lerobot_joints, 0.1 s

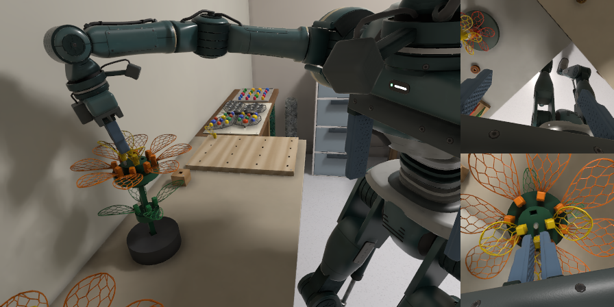R joints 102 17 -99 44 104 -105 10, 585 -195 270, -18 -5 -98, -29 96 1, 9. L joints -10 133 32 127 134 -77 48, 312 236 345, 0 0 -100, -1 -100 0, 110. Torso joints 435. Base. Camera 512 404 518, -23 -86 -46, -95 30 -9
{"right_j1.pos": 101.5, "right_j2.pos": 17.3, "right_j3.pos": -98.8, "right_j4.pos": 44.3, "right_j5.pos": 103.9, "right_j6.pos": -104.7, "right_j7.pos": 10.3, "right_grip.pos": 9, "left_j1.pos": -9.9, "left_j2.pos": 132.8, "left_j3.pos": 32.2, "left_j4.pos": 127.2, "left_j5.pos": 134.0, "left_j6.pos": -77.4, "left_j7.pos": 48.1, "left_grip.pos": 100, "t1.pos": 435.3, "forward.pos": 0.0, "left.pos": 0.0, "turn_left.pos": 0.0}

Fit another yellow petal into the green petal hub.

{"right_j1.pos": 101.1, "right_j2.pos": 17.4, "right_j3.pos": -99.0, "right_j4.pos": 44.7, "right_j5.pos": 103.8, "right_j6.pos": -104.1, "right_j7.pos": 10.4, "right_grip.pos": 6, "left_j1.pos": -10.0, "left_j2.pos": 132.9, "left_j3.pos": 32.2, "left_j4.pos": 127.2, "left_j5.pos": 134.0, "left_j6.pos": -77.4, "left_j7.pos": 48.1, "left_grip.pos": 100, "t1.pos": 435.3, "forward.pos": -0.3, "left.pos": -0.1, "turn_left.pos": 0.0}
